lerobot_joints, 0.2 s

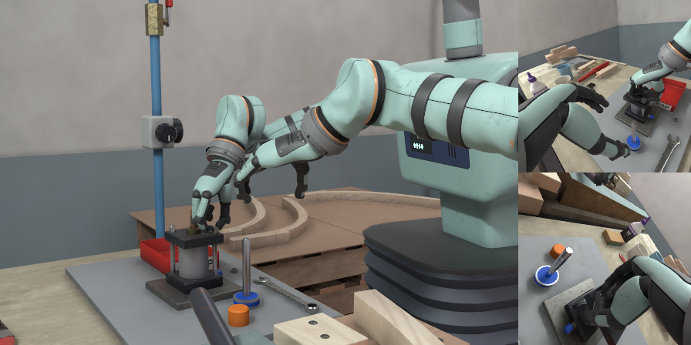R joints 65 34 -47 108 77 -96 63, 503 -5 114, 0 0 -100, 78 63 0, 6, tips 14 24 91, 15 48 92, 6 36 62. L joints 54 76 -36 130 91 -61 85, 449 130 200, -11 -56 -82, -98 20 0, 60, tips 12 -3 105, 20 -75 105, 6 -76 105. Torso joints 223. Base. Camera 705 865 346, -30 -94 -15, -95 31 0
{"right_j1.pos": 65.1, "right_j2.pos": 33.7, "right_j3.pos": -46.5, "right_j4.pos": 107.5, "right_j5.pos": 76.8, "right_j6.pos": -95.6, "right_j7.pos": 62.9, "right_grip.pos": 7, "right_thumb_x.pos": 14.0, "right_thumb_y.pos": 24.2, "right_thumb_z.pos": 90.9, "right_index_x.pos": 15.2, "right_index_y.pos": 48.1, "right_index_z.pos": 92.2, "right_middle_x.pos": 5.7, "right_middle_y.pos": 36.5, "right_middle_z.pos": 61.8, "left_j1.pos": 54.3, "left_j2.pos": 75.6, "left_j3.pos": -36.2, "left_j4.pos": 129.9, "left_j5.pos": 91.1, "left_j6.pos": -60.7, "left_j7.pos": 85.1, "left_grip.pos": 75, "left_thumb_x.pos": 12.3, "left_thumb_y.pos": -2.8, "left_thumb_z.pos": 104.9, "left_index_x.pos": 20.4, "left_index_y.pos": -75.3, "left_index_z.pos": 105.1, "left_middle_x.pos": 5.6, "left_middle_y.pos": -75.6, "left_middle_z.pos": 105.2, "t1.pos": 222.6, "forward.pos": 0.0, "left.pos": 0.0, "turn_left.pos": 0.0}

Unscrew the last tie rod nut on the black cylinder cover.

{"right_j1.pos": 64.6, "right_j2.pos": 34.3, "right_j3.pos": -45.3, "right_j4.pos": 105.9, "right_j5.pos": 80.3, "right_j6.pos": -91.7, "right_j7.pos": 51.5, "right_grip.pos": 2, "right_thumb_x.pos": 15.0, "right_thumb_y.pos": 28.2, "right_thumb_z.pos": 88.9, "right_index_x.pos": 16.2, "right_index_y.pos": 45.1, "right_index_z.pos": 90.2, "right_middle_x.pos": 5.7, "right_middle_y.pos": 36.6, "right_middle_z.pos": 61.2, "left_j1.pos": 54.3, "left_j2.pos": 75.6, "left_j3.pos": -36.2, "left_j4.pos": 130.0, "left_j5.pos": 91.0, "left_j6.pos": -60.7, "left_j7.pos": 85.3, "left_grip.pos": 75, "left_thumb_x.pos": 12.4, "left_thumb_y.pos": -2.5, "left_thumb_z.pos": 104.8, "left_index_x.pos": 20.4, "left_index_y.pos": -74.9, "left_index_z.pos": 105.1, "left_middle_x.pos": 5.6, "left_middle_y.pos": -75.8, "left_middle_z.pos": 105.3, "t1.pos": 222.5, "forward.pos": 0.1, "left.pos": 0.0, "turn_left.pos": 0.0}
